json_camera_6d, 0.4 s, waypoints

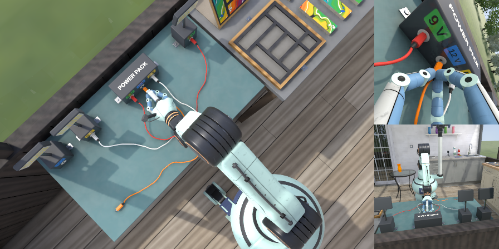R -145 -120 1076, -58 -61 54, 52 -79 -33, 2, tips 0 -10 146, 6 3 144, -8 6 146. Base. Camera 1914, 0 -14 -99
{"arm": {"position": [-0.145, -0.120, 1.076], "rotation": [-0.624, -0.088, -0.777, 0.522, -0.786, -0.331], "gripper": 0.002, "thumb": [0.000, -0.010, 0.146], "index": [0.006, 0.003, 0.144], "middle": [-0.008, 0.006, 0.146]}, "base": [0.000, 0.000, 0.000]}

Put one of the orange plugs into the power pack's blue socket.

{"arm": {"position": [-0.159, -0.133, 1.079], "rotation": [-0.602, -0.068, -0.796, 0.535, -0.774, -0.338], "gripper": 0.000, "thumb": [0.000, -0.006, 0.144], "index": [0.003, 0.002, 0.143], "middle": [-0.003, 0.002, 0.143]}, "base": [0.000, 0.000, 0.000]}
